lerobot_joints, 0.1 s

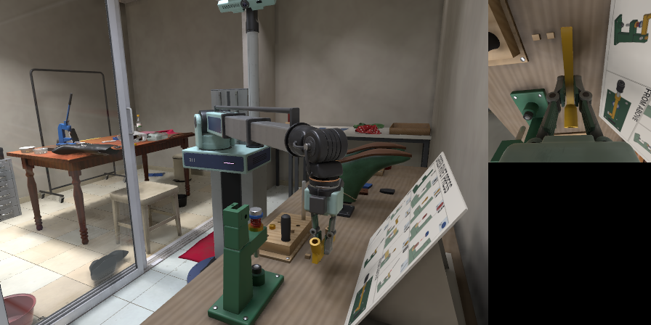R joints -47 91 236 236 0 -91 52, 681 687 79, 0 1 -100, 7 100 1, 12. Torso joints 597. Base. Camera 1337 843 420, -86 -46 -22, -46 89 -3
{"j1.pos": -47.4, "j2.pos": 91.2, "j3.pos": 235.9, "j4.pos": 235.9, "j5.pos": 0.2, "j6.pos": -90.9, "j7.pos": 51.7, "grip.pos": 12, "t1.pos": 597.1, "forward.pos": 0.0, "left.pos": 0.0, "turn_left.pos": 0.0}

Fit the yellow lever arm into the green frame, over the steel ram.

{"j1.pos": -47.1, "j2.pos": 92.4, "j3.pos": 236.0, "j4.pos": 236.0, "j5.pos": 0.3, "j6.pos": -92.1, "j7.pos": 39.4, "grip.pos": 0, "t1.pos": 597.2, "forward.pos": -0.2, "left.pos": 0.0, "turn_left.pos": 0.0}
